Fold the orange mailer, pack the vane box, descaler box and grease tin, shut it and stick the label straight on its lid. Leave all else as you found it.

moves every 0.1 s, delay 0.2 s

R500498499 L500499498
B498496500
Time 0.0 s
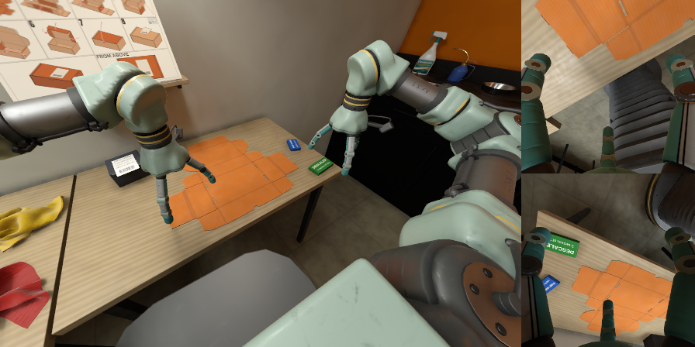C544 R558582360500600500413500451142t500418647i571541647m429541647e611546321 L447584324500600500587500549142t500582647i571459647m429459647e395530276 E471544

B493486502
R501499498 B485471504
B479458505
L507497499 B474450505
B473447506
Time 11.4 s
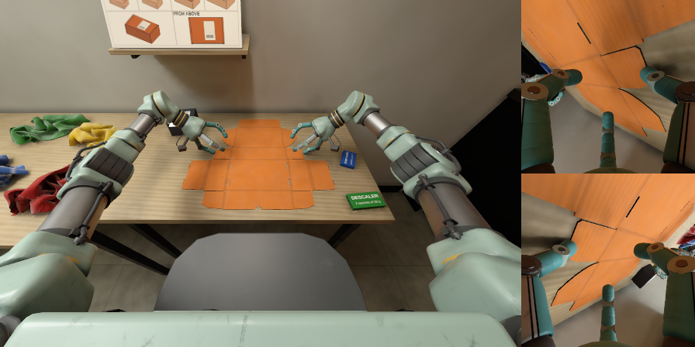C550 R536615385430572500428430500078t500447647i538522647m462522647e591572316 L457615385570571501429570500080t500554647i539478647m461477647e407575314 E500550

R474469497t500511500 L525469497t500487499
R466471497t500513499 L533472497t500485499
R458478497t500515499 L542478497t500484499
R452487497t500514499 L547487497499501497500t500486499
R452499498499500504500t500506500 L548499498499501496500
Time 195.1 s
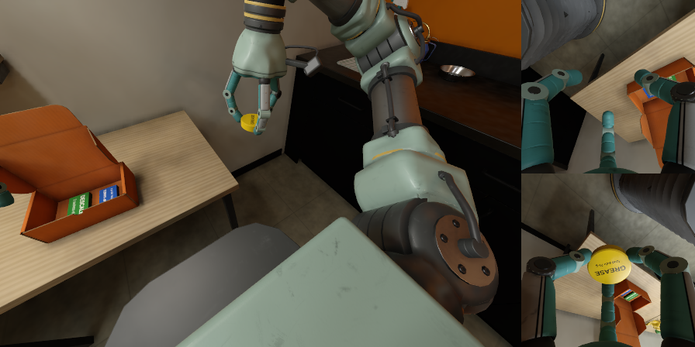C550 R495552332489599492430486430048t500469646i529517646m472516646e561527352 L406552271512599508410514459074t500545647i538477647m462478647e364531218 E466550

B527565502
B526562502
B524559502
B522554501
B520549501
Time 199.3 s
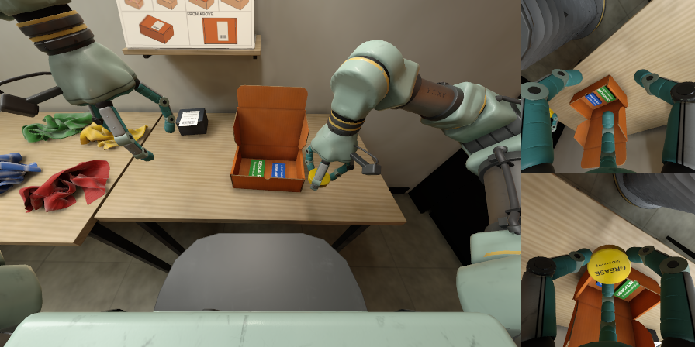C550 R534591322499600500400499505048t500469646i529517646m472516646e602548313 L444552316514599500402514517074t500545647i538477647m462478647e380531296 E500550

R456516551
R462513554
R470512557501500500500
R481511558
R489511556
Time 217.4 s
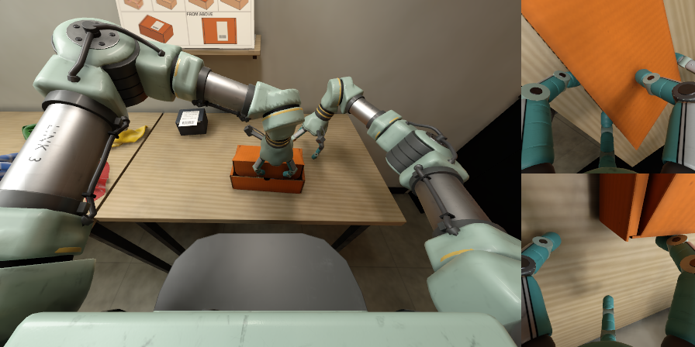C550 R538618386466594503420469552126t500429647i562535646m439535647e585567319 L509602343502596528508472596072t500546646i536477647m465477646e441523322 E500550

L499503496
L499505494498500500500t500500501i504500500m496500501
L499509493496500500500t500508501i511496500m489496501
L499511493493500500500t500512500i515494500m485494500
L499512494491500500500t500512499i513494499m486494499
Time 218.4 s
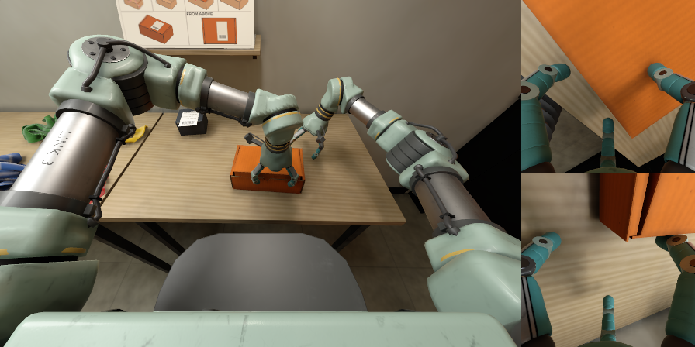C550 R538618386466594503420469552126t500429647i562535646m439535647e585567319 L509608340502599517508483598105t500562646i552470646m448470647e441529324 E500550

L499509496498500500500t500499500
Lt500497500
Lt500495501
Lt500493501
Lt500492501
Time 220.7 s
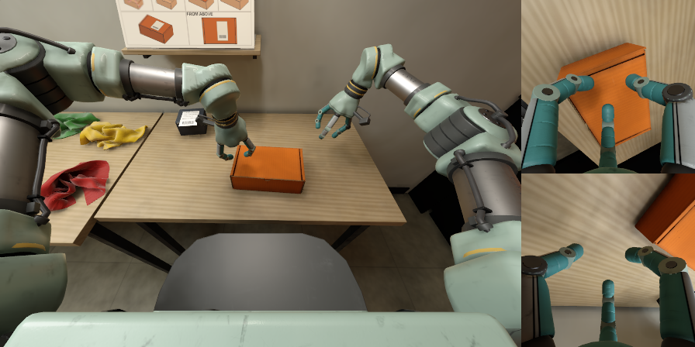C550 R557598383471596501405471491050t500461647i526515647m473516647e597551315 L475596358506595531479471593030t500529645i517490643m482490643e405525313 E500550

R484495475509463497500t500509497i486492495m514492495 L437497539510485494500t500503502
R484495475510463497500t500504500i499499500m502499500 L437497538509485494500
R484495474510462497500t500508498i492495497m509495497 L437496539510485494500e470515483
R484495474510462498500t500518493i482489489m519489489 L437496538509485494500
R485495475509462498500t500501500i501500500m501500500 L437496539510485495500
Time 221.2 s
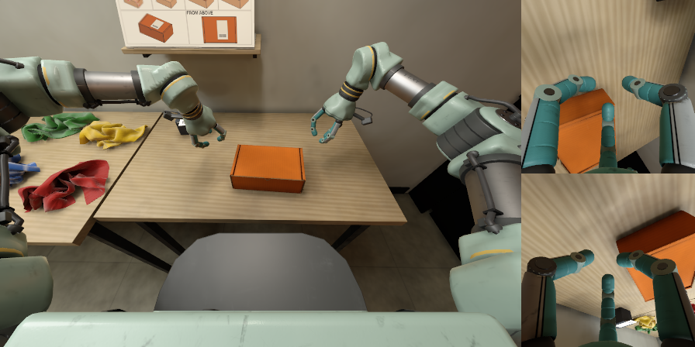C550 R551596373475597500420480443030t500473646i518510645m482511645e601550313 L451595374506590543459463583042t500530646i525486646m475485646e390530306 E500550

R485495475509462497500t500495503i510506504m491505504 L438496538510485495500
R484495475509462497500i515509507 L443498537510488497500
R485495476509464497500m491505503 L450501534511492500500
R489497482507474498500 L467509528511501509500
R494498489504485499500 L483517522512510517500
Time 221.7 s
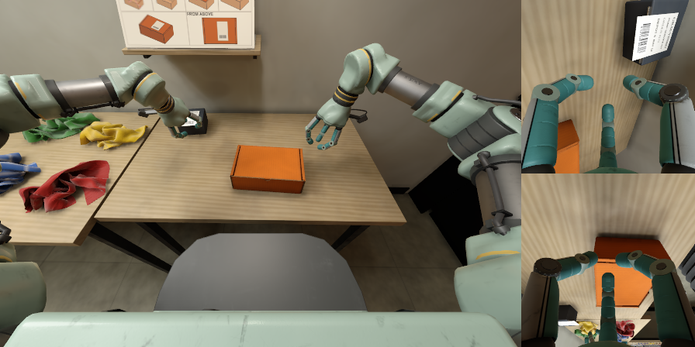C550 R545595364479598501458492410032t500475646i521512646m480511646e604548311 L427594389502584555442457569044t500530647i526485646m474485647e383536301 E500550

L496523518513517524500
L502526517513520527500e513511513
L504527516513521528500e513514513
L504526514512520527500e513516513
L503518510509515520500e509515509
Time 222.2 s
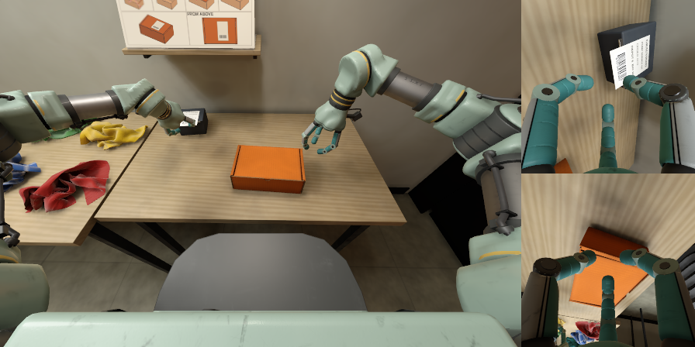C550 R543595361480598502475497403035t500474647i522513646m478513646e605547311 L421602399493573568465435567044t500530647i526485646m474485647e385541304 E500550

L502510505e506510506
L501503501503504505500e504503503
hold
hold
hold
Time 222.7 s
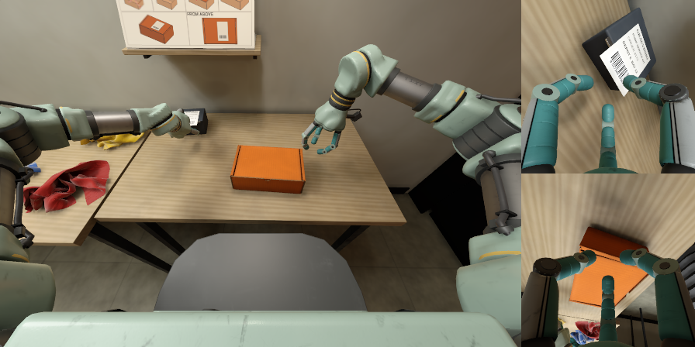C550 R543595361480598502475496403035t500474647i522513646m478513646e605548311 L421608402490565576491424564044t500530647i526485646m474485647e387544305 E500550

hold
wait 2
R501499499 L501498500
hold
hold
R501499499
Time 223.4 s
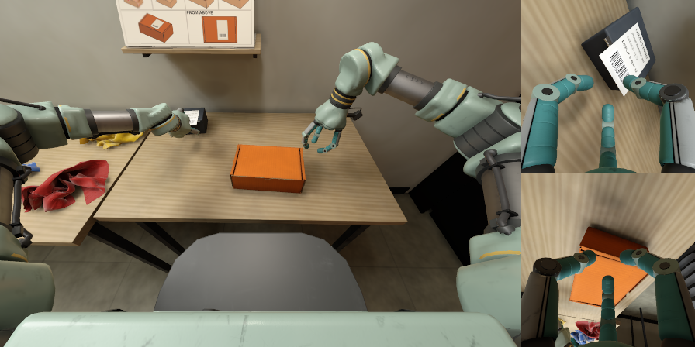C550 R543594361480598502475496403035t500474647i522513646m478513646e605547311 L422607403490564576491423564044t500530647i526485646m474485647e387543306 E500550

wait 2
L497504509t500495500i496502500m504503500
L494509519500501500500
L493510527t500495500i496502500m504503500
L494507527t500495500i496502500m505503500
L497502519t500495500i496502500m505502500
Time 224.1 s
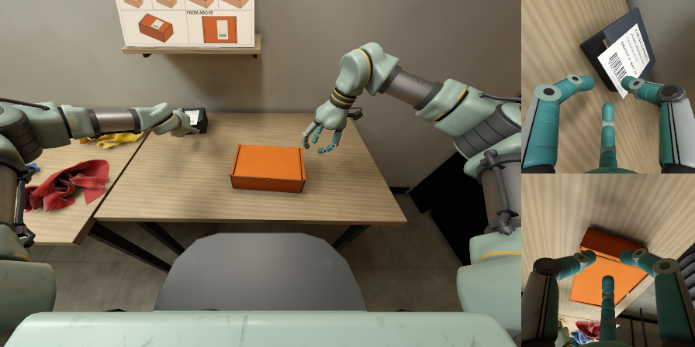C550 R543594361480598502475496403035t500474647i522513646m478513646e605547311 L421608406490564576491423564036t500526647i523487646m477487647e389545308 E500550

Lt500495500i496503500m505502500
L500497502t500495500i496503500m505503500
Lt500495500i496503500m505503500
L500496498t500495500i496502500m505503500
L500495498t500495500i496502500m505503500
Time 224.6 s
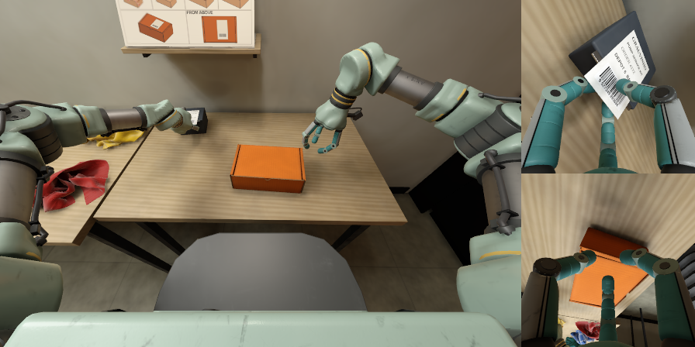C550 R543594361480598502475496403035t500474647i522513647m478513646e605547311 L419610412490564576492424564022t500519647i517490647m484490647e392547309 E500550

L500493497t500495500i496502500m505503500
L500492497t500495500i496502500m505503500
L500492497t500495500i496503500m505503500
L500493497t500500499i496503500m506503499
L500494498t500501500i495503500m506504499
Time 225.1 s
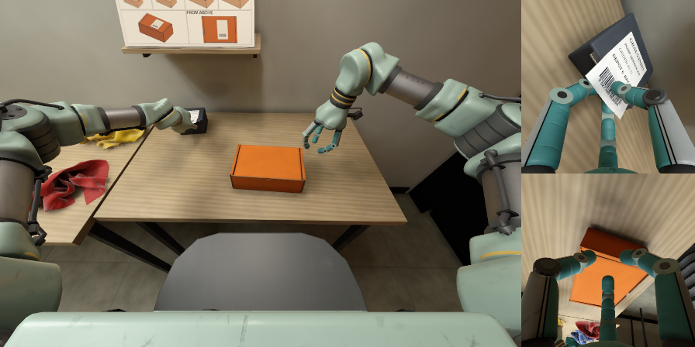C550 R543594361480598502475496403035t500474647i522513646m478513646e605547311 L419608412490564576492423564009t500512647i512493647m490494648e392546309 E500550

Li495503500
L501496499i495503500
L501496499t500494497i492504495m509505495
L500495500t500481489i478512482m524513481
L500492501t500471480i467518467m535519465
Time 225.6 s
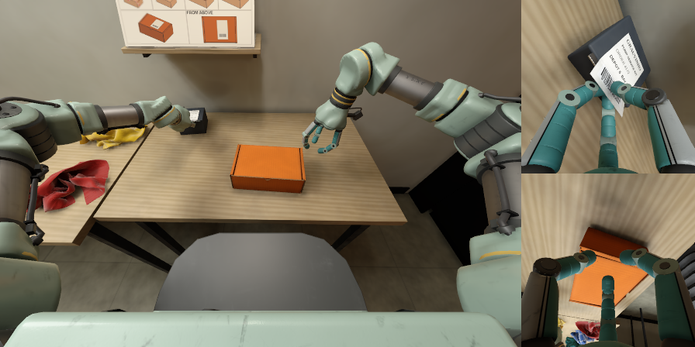C550 R543594361480598502475496403035t500474647i522513646m478513646e605547311 L419607412490564576492423564002t500513647i507497648m494497648e391545309 E500550

L500485504t500469477i465519463m537520460
L499477507
L499468511498500500500t500471479i466518465
L498463515496500499500m536520462
L498458518492500499500t500472479
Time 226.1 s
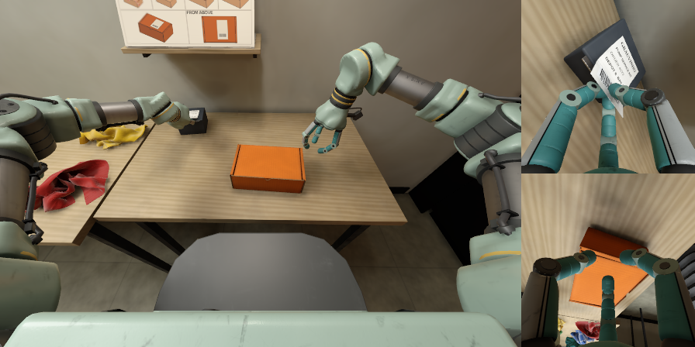C550 R543594361480598502475496403035t500474647i522513647m478513647e605547311 L419602413490564576492423564000t500509645i505498645m496499646e392542309 E500550

L498453518489500499500
L500448510488500498500
L504448497489501498500e521468506
L518459480492502499500e509468498
L533472467
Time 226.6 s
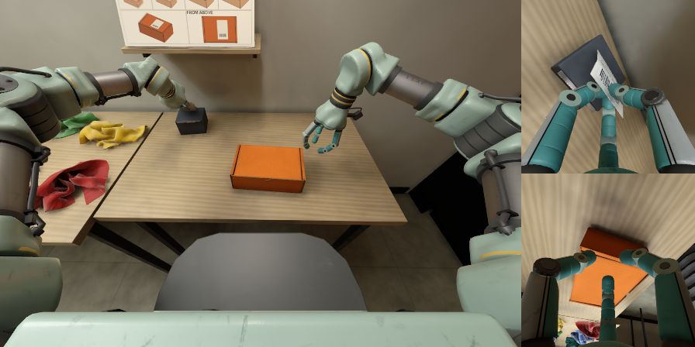C550 R543595361480598502475496403035t500474647i522513646m478513646e605547311 L418586419491573568491431572000t500509645i505498645m496499646e400532313 E500550

L548486460498503500500
L557494458499503500500
L561498458499504500500
L564500458499504500500
L564500458500504500500
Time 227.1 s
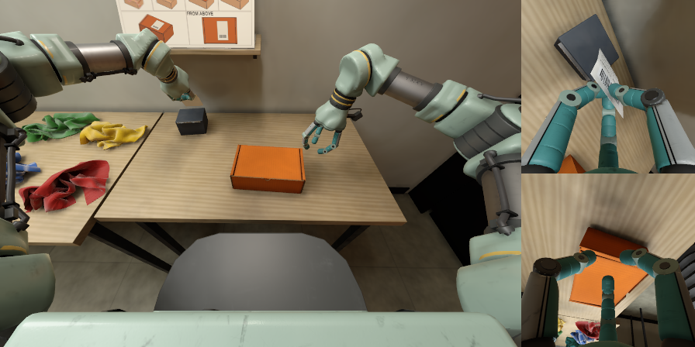C550 R543595361480598502475496403035t500474647i522513646m478513646e605547311 L433578408494576564493435576000t500509645i505498645m496499646e400522310 E500550

L564500457500504500500
L564499457500504500500
L564499458500504500500
L564500458500505500500e532487509
L564500458500505500500e536486509
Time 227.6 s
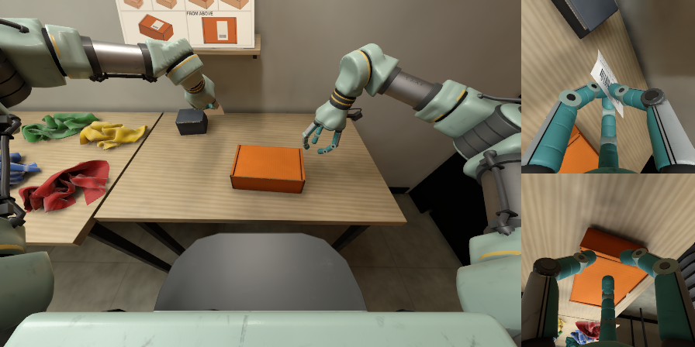C550 R543595361480598502475496403035t500474647i522513646m478513646e604547311 L457579392497576564497435576000t500509645i505498645m496499646e407516311 E500550

L564500458499505500500
L564500458499504500500
L564500458499504499500
L564499458500504499500
L563499458500504499500
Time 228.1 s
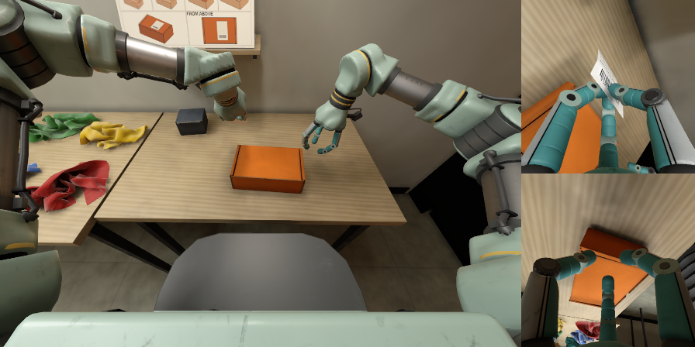C550 R543595361480598502475496403035t500474647i522513647m478513646e604547311 L482579377501577564501436577000t500509645i505498645m496499646e421511314 E500550

L561501459500504500500
L552507460500504500500
L540512463e540500503
L525512473
hold
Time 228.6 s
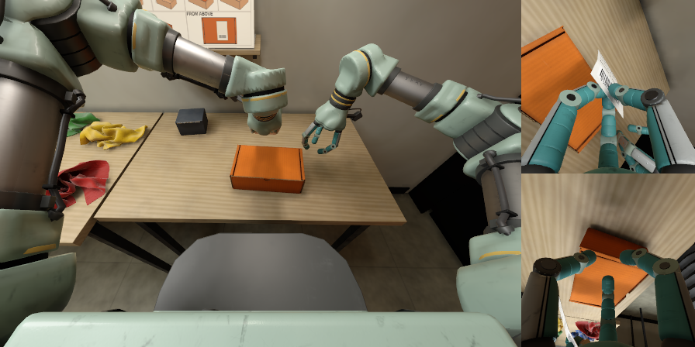C550 R543595361479598502475496403035t500474647i522513646m478513646e604547311 L506580362504577564505436576000t500509645i505498645m496499646e439509316 E500550

hold
hold
hold
hold
R493500500500499499500 L499507500500501500500
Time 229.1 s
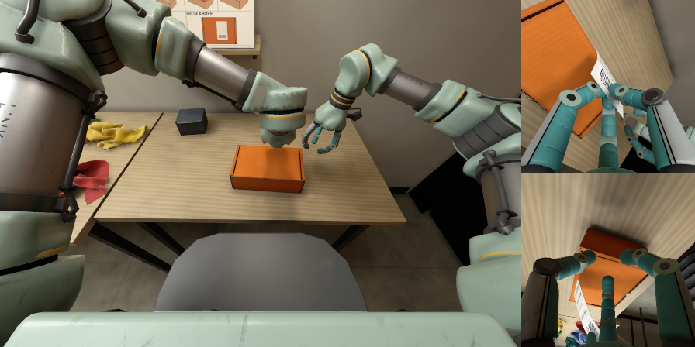C550 R543595361480598502475496403035t500474647i522513646m478513646e604547311 L510583357505577564506436576000t500509645i505498645m496499646e443509316 E500550

R486500502500498498500 L498515500
R480501503500497497500 L497522497
R477501504501496496500 L497525492
R476502503501496496500 L497526485
R477502503501496496500 L498526481
